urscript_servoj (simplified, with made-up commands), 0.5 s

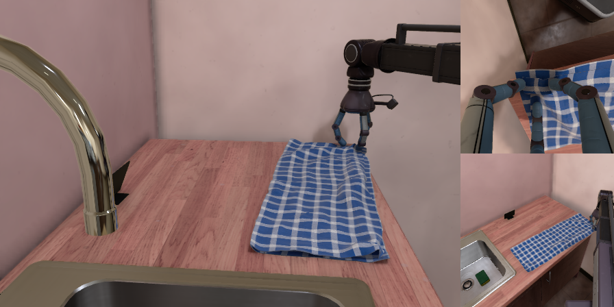R joints 106 146 146 0 -90 -104, -156 -701 21, 0 0 -100, 100 -5 0, 43, tips 0 -30 146, 25 15 147, -26 15 147. Torso joints 697. Camera 896 -37 369, -63 -71 -30, -75 66 -1
servoj([1.8574, 0.146, 0.146, 0.0006, -1.5745, -1.8096])
rq_move(177)
set_thumb([0.000, -0.030, 0.146])
set_index([0.025, 0.015, 0.147])
set_middle([-0.026, 0.015, 0.147])
set_torso([0.697])

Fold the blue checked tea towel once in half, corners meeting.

rq_move(176)
set_index([0.026, 0.015, 0.147])
set_middle([-0.026, 0.015, 0.146])
set_torso([0.722])
